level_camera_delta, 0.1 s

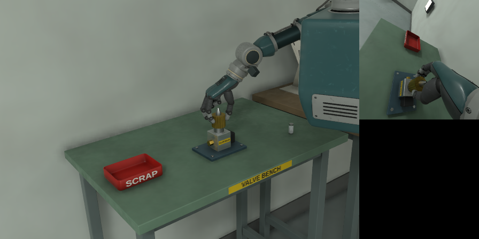R 100 487 1216, 0 100 1, -99 1 -17, 34, tips 15 23 124, 25 71 125, 6 74 125, -10 42 56, -22 41 51. Base. Camera 604, -2 37 93, 100 6 0

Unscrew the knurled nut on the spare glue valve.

R503502501499469499485t503533488i497484495m499481494r500500501l501500500 B500500500
